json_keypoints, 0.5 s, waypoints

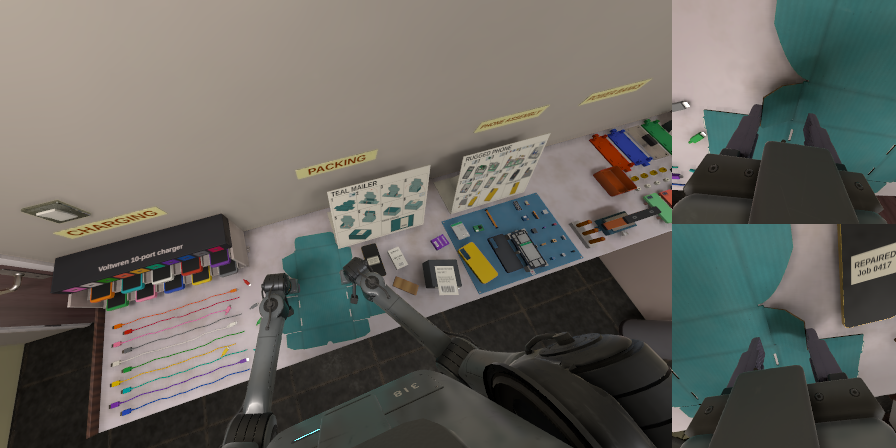R 308 -121 899, 0 1 -100, -18 -98 -1, 57. L 352 129 901, 0 -2 -100, -17 -99 2, 57. Base. Head -20 69. Camera 213 -19 1848, 34 -12 -93, -34 -94 0
{"right": {"points": [307.8, -122.1, 1019.2, 314.5, -83.0, 899.6, 300.9, -158.8, 898.9]}, "left": {"points": [352.1, 130.9, 1020.6, 345.7, 90.8, 901.3, 358.6, 167.0, 900.0]}, "base": [0.0, 0.0, 0.000], "head": [-0.350, 1.200]}

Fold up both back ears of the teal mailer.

{"right": {"points": [303.5, -142.6, 993.6, 311.0, -98.9, 875.9, 297.6, -173.2, 871.8]}, "left": {"points": [355.4, 149.9, 994.0, 347.6, 106.3, 876.2, 360.7, 181.0, 872.2]}, "base": [0.0, 0.1, 0.000]}
